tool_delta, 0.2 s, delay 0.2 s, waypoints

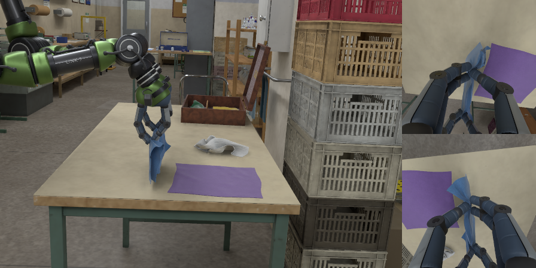R -118 301 1134, -1 100 0, -100 -1 -2, 0, tips 0 -7 146, 12 10 148, -12 9 147. L -125 301 1275, -2 100 0, 100 2 8, 0, tips 0 9 145, 12 -4 146, -12 -4 147. Base. Camera 1286, 1 25 97, 100 -5 0

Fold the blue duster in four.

R500500500t500515493i500487494m500489495 L500500500t500490496i500509495m500510496 B500500500
